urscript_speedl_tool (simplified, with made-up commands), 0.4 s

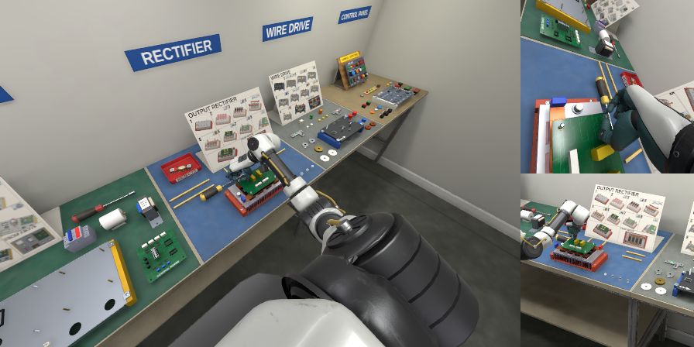R -91 617 515, -9 100 0, -100 -9 -3, 5, tips 18 32 106, 18 62 108, 6 43 74, -10 40 66, -21 39 59. Base. Head -40 48. Camera 699, 0 74 67, 100 0 0

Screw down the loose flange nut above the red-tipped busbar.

speedl(in_tool([0.001, 0.000, 0.001, 0.00, 0.00, 0.00]), a=5)
rq_move(255)
set_thumb([0.003, 0.009, -0.005])
set_index([0.003, -0.019, -0.003])
set_middle([0.000, 0.002, -0.003])
set_ring([0.000, 0.000, 0.000])
set_little([0.000, 0.000, 0.000])
set_base([0.000, 0.000, 0.000])
set_head([0.00, 0.00])
